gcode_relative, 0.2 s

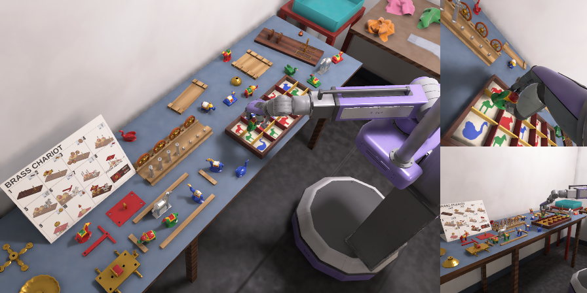R 451 481 143, 7 -12 -99, 96 28 3, 17, tips 15 31 122, 24 62 123, 7 63 123, -8 29 71, -16 29 62. Base. Camera -293 1215 1405, 46 -35 -82, -55 -84 5

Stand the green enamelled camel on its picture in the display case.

G91 G1 X0.2 Y-0.1 Z-10.1 A0.0 B0.0 C0.0 S1.9
